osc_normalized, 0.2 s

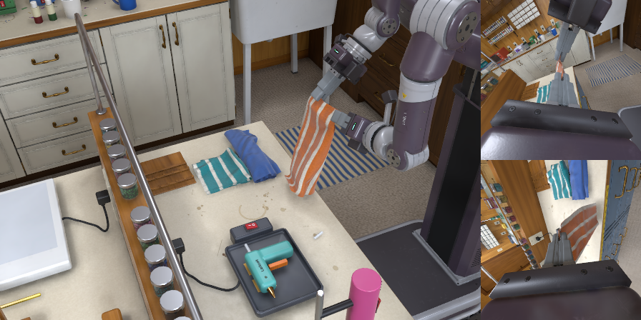R 404 -34 1060, 70 1 -72, -72 -2 -70, 3. L 403 65 1057, 12 -97 -23, -81 4 -58, 3. Base. Camera 948 925 1780, -25 -72 -64, -93 36 -4

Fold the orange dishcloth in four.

[-0.005, 0.000, 0.002, 0.000, 0.000, 0.000, 1.00, -0.005, 0.000, 0.002, 0.000, 0.000, 0.000, 0.91, -0.007, 0.000, 0.000]
